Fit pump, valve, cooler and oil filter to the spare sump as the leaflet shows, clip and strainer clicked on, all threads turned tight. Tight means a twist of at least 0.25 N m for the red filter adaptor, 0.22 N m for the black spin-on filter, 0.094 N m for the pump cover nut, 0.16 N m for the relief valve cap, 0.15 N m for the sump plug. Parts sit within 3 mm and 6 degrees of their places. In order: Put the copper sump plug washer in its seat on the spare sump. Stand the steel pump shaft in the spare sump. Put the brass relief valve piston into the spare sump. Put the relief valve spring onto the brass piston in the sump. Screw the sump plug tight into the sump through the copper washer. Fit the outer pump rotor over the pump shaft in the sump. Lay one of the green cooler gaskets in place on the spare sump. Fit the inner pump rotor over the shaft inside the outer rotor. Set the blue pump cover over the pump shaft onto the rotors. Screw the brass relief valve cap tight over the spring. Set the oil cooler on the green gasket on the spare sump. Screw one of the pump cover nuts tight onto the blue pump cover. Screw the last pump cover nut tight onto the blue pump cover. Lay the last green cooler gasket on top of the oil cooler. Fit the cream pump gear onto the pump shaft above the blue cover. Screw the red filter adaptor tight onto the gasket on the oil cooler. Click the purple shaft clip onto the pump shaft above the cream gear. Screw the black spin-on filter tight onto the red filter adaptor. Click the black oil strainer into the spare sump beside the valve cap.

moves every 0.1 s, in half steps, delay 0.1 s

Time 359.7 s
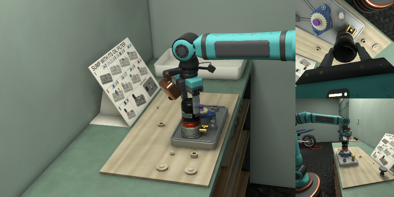C524 R523661576500600500533500406066

R500498498500646500500
R500498500500646500500
R500498500500646500500
R500498500500646500500
R500498500500646500500
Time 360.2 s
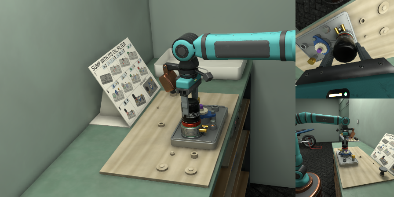C524 R523661576500600500441500419066

R500498500500646500500
R500498500500648500500
R500498500500648500500
R500498500500648500500
R502498500500646500500
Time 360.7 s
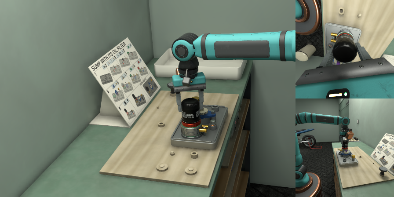C524 R523661576500600500400500504066

R502498500500646500500
R502498499500646500500
R502498499500646500500
R501498499500646500500
R503498499500646500500
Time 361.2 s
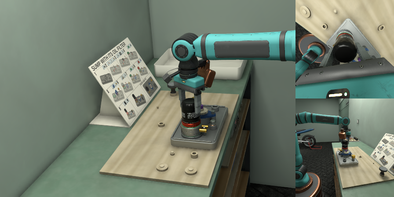C524 R523661576500600500447500585066

R502498501500640500500
R502498500500604500500
R502498500500562500500
hold
hold
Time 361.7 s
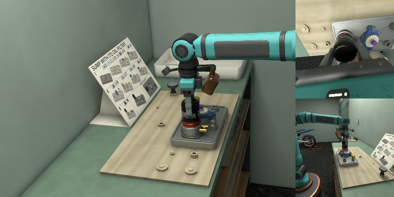C524 R523661576500600500525500597066

hold
hold
R502498499500456500510
R502498499500412500500
R502498499500372500500
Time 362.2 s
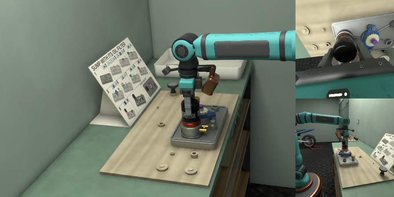C524 R523661576500600500525500597072

R502496498500356500500
R502496498500352500500
R502496499502350500500
R501498498502350501500
R501498498502350501500
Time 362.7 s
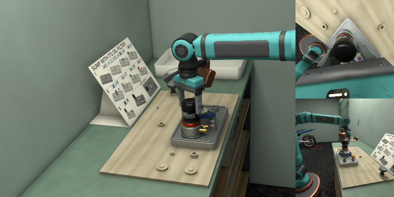C524 R523661576500600500432500574076

R501498499500350500500
R502498499500350500500
R502498499500350500500
R502498498500350500500
R502498498500350500500
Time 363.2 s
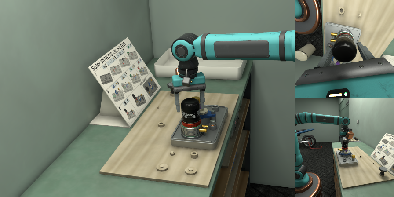C524 R523661576500600500401500483076

R502498499500350500500
R503498499499350502500
R501498498499350502500
R502496499498350501500
R502496499500358500500
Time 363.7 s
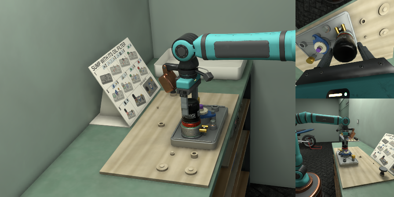C524 R523661576500600500452500412076

R502498499500394500500
hold
R502498498
R502498498500492500500
hold
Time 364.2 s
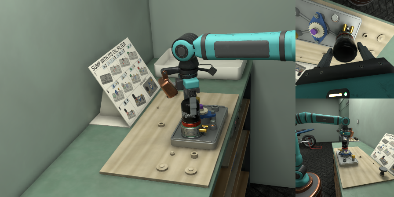C524 R523661576500600500516500401076

hold
R502498498500540500460
R502498498500582500460
R500498498500618500460
R502498500500634500490
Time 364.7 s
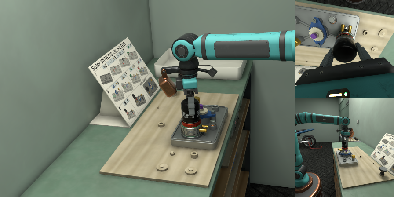C524 R523661576500600500494500400066

R502498500500638500490
R502498499500640500490
R502498499500640500500
R502498499500634500500
R501498498500612500500
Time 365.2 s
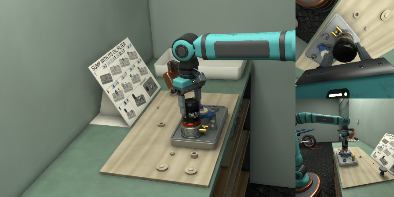C524 R523661576500600500417500444066

R501498498500584500500
R501498498500562500500
R502498499500552500500
R502498500500548500500
R502498500500546500500
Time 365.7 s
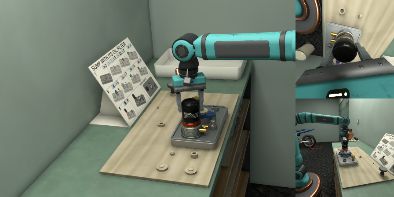C524 R523661576500600500400500494066

R502498500500546500500
R502498500500546500500
R502498500500538500500
R502498500500498500500
hold
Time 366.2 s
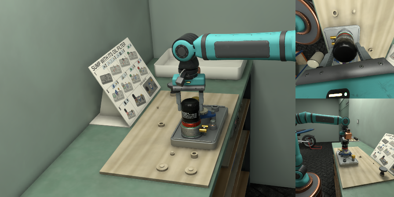C524 R523661576500600500402500521066

hold
hold
hold
R502498500500506500500
R502498500500514500500
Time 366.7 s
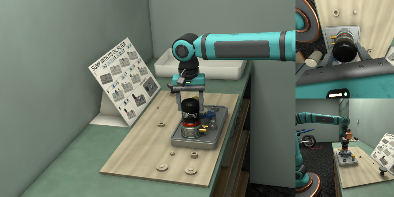C524 R523661576500600500401500515066

R502498500500516500500
R502498500500514500500
hold
hold
hold
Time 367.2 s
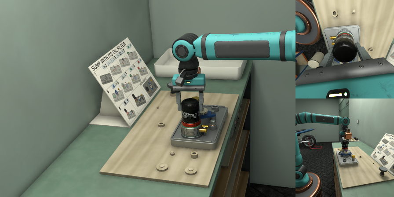C524 R523661576500600500402500521066

hold
R502498500500502500510
R502498500500502500508
hold
R502498498500502500500
R502486498
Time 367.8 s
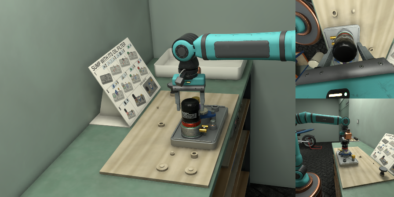C524 R523661576500600500402500522074

R502468498
R501442504
R501420514500498500500
R498422546500496500500
R493442588500492500500
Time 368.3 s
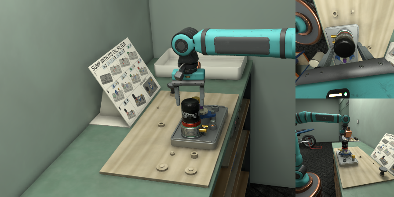C524 R523655577500600500403500522074

R489468627500488500500
R486486654500484500500
R485494666500482500492
R486498669500480500500
R486498668502478500500
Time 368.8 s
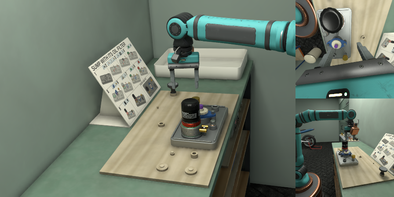C524 R521648599500600499401500515068

R486500669502476500500
R485498668502476500500
R485498667502476500500
R484500666502476500500
R485502666502474500500
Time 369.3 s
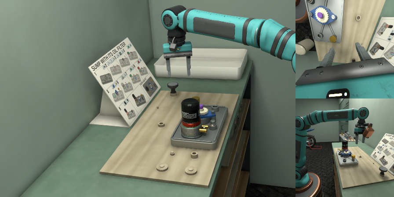C524 R517648632500600499400500499066

R485508666502474500500
R486516665502476500500
R486530661502478500500
R486550652500480500500
R489570634500482500500
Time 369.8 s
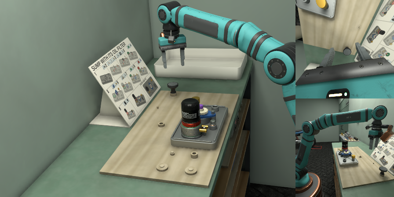C524 R514650664500600500401500483066

R491586606500484500500
R493592576502488500500
R497588547502490500500
R500576525
R501560511502496501500
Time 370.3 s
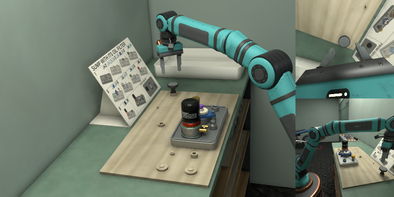C524 R512666684500600500404500473066

R501542502
hold
hold
hold
hold
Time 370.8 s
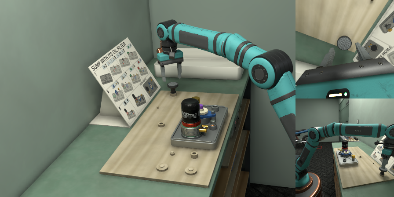C524 R512674686500600500404500471066

R504514495
R504528493
R504540493
R504540495
R501530496
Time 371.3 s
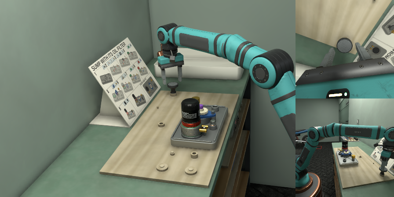C524 R512679686500600500404500471066

R501520498
hold
R502504499500500500460
R502500499500500500460
R502498499500500500460
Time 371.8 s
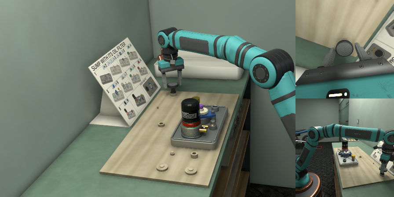C524 R512683686500600500404500471062

R501496496500500500490
R501496496500500500490
R501496496500500500490
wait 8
R502476499
R504454495
R513430477
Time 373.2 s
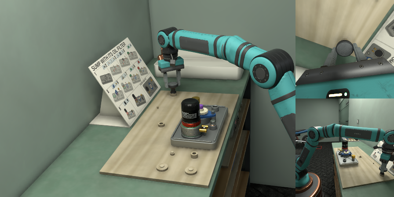C524 R512682685500600500404500471050

R527420454
R547424420
R567440391
R580460367
R587476357
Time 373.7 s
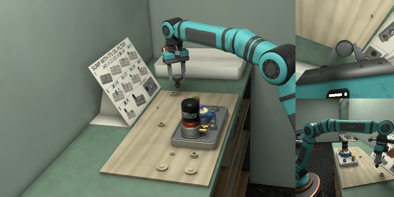C524 R519669674500600500404500471050

R589488351
R591494352
R589498351
R588498353
R583498362
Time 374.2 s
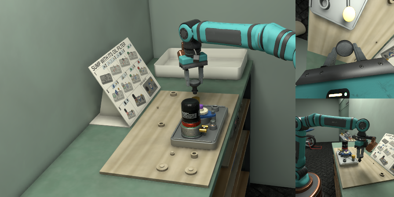C524 R534667649500600500404500471050

R576496374
R566496393
R554498410
R539504434
R526508456
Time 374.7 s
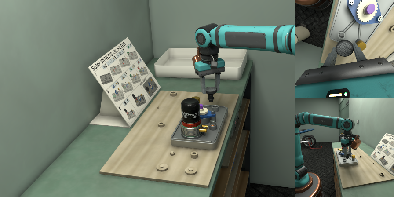C524 R549667624500600500404500471050

R514508475
R508506488
hold
hold
hold
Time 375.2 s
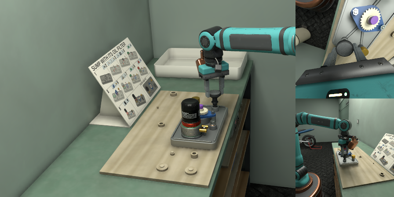C524 R552669620500600500404500471050

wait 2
R502500499498500499500
R502504499
R502508499
R501510498
R501510496
R501510496
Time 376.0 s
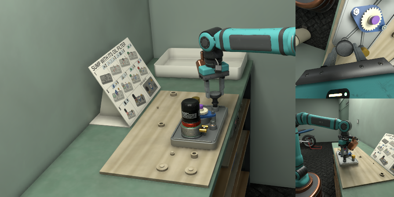C524 R552670620501600499404500471050

R502510499
R502510499
R501514498
R501510498
hold
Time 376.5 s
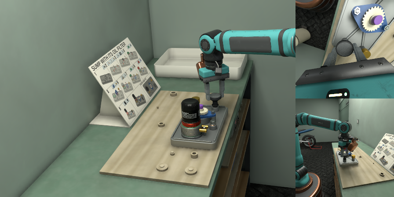C524 R552673620501600499404500471050

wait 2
R501504496
R501508496
R501512496
R501518496
R501522496
R501526498
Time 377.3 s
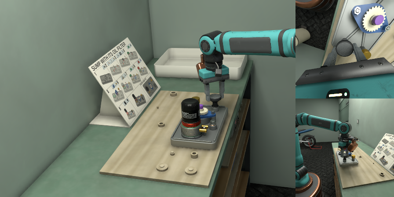C524 R552674620500600499404500471050

hold
R501528498
R501526496
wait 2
R501516496
R501506496
R501498496
R501492496
hold
R501490496
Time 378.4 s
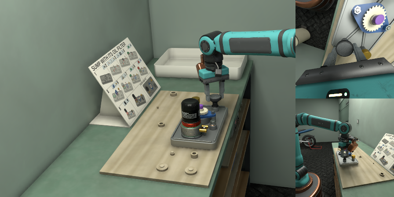C524 R552674620501600499404500471050

hold
hold
R503496497
hold
hold
hold
R501498498500500500500
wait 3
R501498498500500500510
hold
hold
R503496497
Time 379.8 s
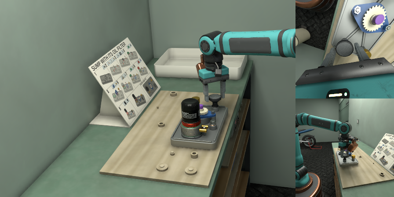C524 R552674621501600499404500471060

hold
R503482497
R501462496
R501434496500498500500
R500410494500494500500
R495388488500490500500
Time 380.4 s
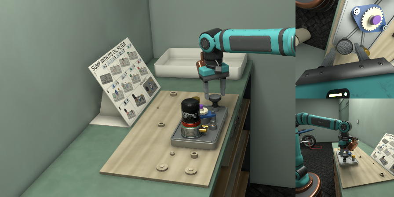C524 R552670620501600499404500471060

R489372482502486501520
R480370470501484503500
R472378459501484503500
R465404451499486502500
R460432443500488500500
